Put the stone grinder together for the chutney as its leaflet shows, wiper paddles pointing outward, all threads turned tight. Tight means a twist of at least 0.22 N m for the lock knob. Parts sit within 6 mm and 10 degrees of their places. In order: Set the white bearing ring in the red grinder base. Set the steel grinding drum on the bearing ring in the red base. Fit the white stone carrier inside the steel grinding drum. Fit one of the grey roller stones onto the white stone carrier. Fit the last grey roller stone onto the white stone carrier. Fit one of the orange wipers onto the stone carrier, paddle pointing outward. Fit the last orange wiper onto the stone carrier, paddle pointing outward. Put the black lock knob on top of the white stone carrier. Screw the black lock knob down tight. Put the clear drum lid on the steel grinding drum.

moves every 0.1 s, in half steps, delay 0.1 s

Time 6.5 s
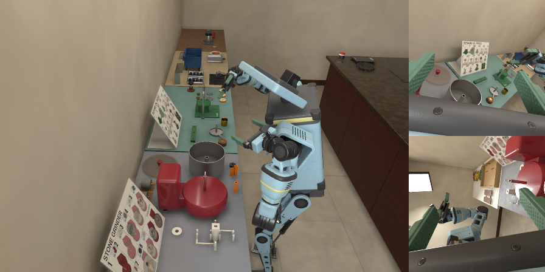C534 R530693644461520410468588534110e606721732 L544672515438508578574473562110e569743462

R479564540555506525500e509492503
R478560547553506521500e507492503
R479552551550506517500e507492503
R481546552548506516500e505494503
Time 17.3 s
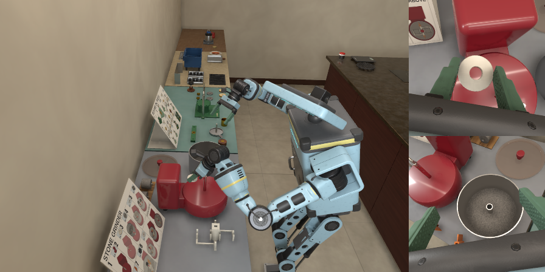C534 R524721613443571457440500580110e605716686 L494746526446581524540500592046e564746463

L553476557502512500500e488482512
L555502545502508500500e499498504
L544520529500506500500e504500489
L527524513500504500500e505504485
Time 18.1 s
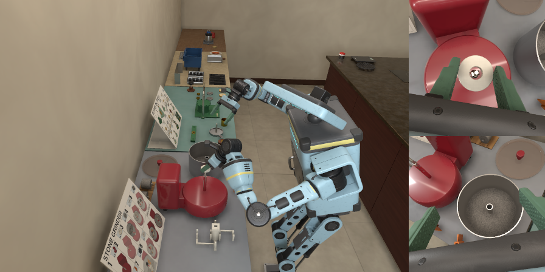C534 R524721613443570457440500580110e605716686 L508745538449581529549500587046e562741463

L499514504
L497528507500500498500
L497540505
L498546502
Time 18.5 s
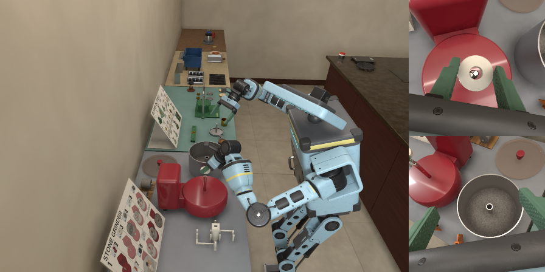C534 R524721614443571457440500580110e605716686 L507749539449581529549500587046e562743463

L500550500
L500556500
L500566500
L498574500
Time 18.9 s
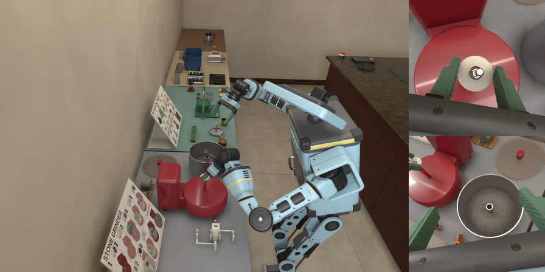C534 R524721613443570457440500580110e605716686 L508761540450581529549499587046e566748462

L498578500
L498574500
L500560498
L500542498
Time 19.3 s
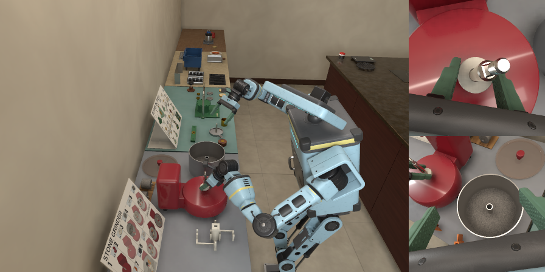C534 R524721614443571457440500580110e605716686 L507777540450582529549499587044e571755460

L500522500
hold
hold
hold
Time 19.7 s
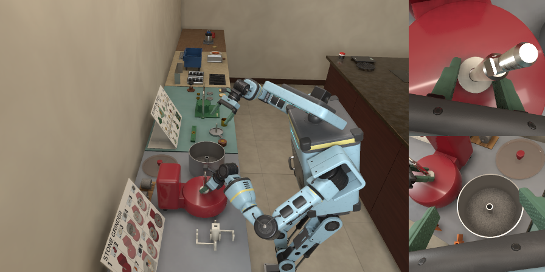C534 R524721613443570457440500580110e605716686 L507781540449581529549500587044e573757460

L500500500500500500500
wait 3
L500500500500500500516
hold
hold
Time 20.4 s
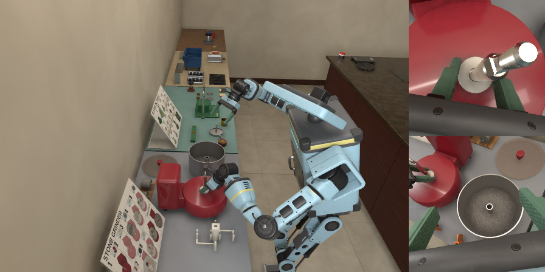C534 R524721614443571457440500580110e605716686 L507781540448581529549500587044e573757460

hold
R500502500
R498520500502506498500 L508486497500500498500
R496546499503512493500 L517468491
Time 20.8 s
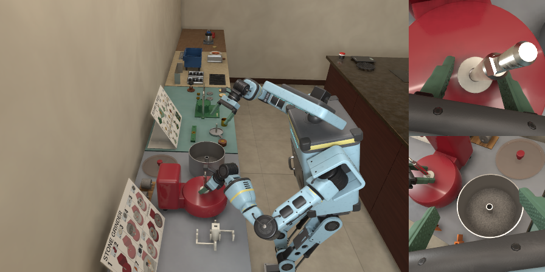C534 R524721614443571458441500580110e605716686 L508780540449581529549500587060e573757460

R495572497504518491500 L524448486
R493594495506524489492 L528432485
R493604495508528486500 L527428479500498500500
R491606497507528484469 L523434467500496500500
